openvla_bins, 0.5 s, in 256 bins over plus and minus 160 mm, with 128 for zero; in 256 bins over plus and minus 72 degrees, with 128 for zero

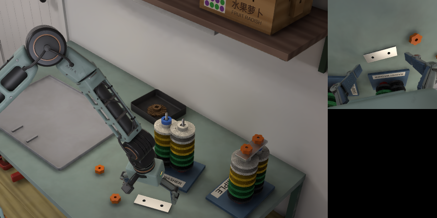R -36 269 1445, 11 62 78, -93 -21 29, 138. Base. Camera 1116, 0 -80 -59

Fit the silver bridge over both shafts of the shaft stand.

129 148 140 127 127 127 255 128 128 128
